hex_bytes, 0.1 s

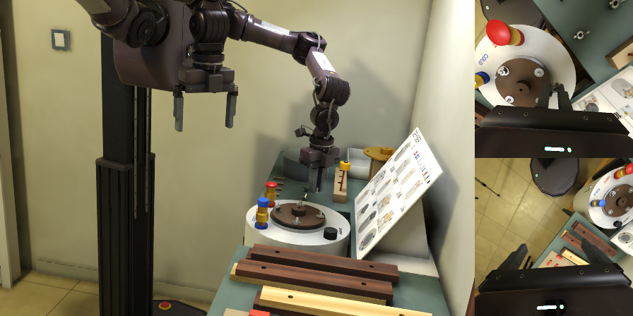R -54 272 1045, 0 100 -1, 88 1 48, 110. L 260 514 1323, 0 100 0, 86 0 52, 15. Base. Camera 1430, 2 31 95, 100 -6 0

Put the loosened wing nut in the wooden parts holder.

8008008008008008000008AF84380D8017FD8D8FFF800800800
